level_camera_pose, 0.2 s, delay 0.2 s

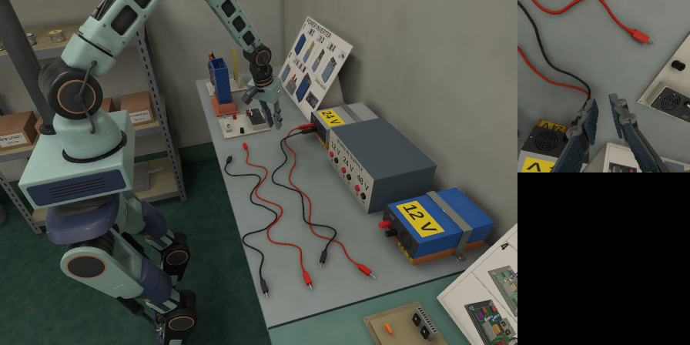R 12 632 1067, 15 97 21, -83 1 55, 22. Base. Camera 731, -4 63 78, 100 7 0
R503658517515597521417501555022 B500500500

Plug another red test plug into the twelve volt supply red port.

R494658516507597525404500527022
